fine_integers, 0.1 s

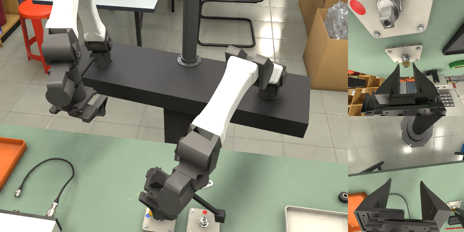R 348 -186 108, -4 5 -100, 6 100 4, 75. L 562 98 37, 7 -63 -77, 99 11 0, 34. Camera 970 266 792, -68 -22 -70, -30 95 0
34755,-18617,10815,-923,-30971,-689,7500,56171,9755,3662,17096,19050,-6191,3399

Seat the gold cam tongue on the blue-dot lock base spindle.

34753,-18606,10820,-917,-30973,-691,7500,56056,9788,4174,17102,19087,-6224,3399
